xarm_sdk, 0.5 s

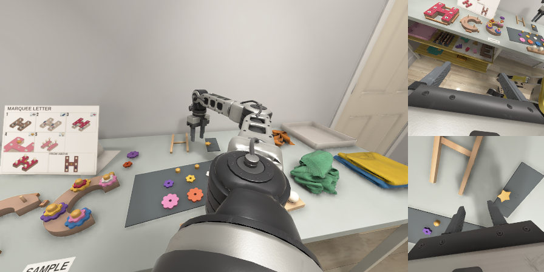R 266 -682 80, 8 4 -100, -49 -87 -8, 51. L 348 326 222, 41 -72 -56, -87 -50 0, 110. Base. Head -74 27. Camera 65 -88 412, 24 -86 -46, -96 -27 0
right.set_servo_cartesian([266.5, -681.7, 80.3, -175.6, -2.6, -29.9])
right.set_gripper_position(393)
left.set_servo_cartesian([348.0, 326.1, 221.8, 179.9, -56.2, -60.1])
left.set_gripper_position(850)
base.move(0.0, 0.0, 0.0)
head.move(-74.4, 27.3)

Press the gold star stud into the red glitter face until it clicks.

right.set_servo_cartesian([234.9, -743.2, 56.8, -179.4, -0.2, -37.9])
left.set_servo_cartesian([348.1, 326.1, 221.7, 179.9, -56.2, -60.1])
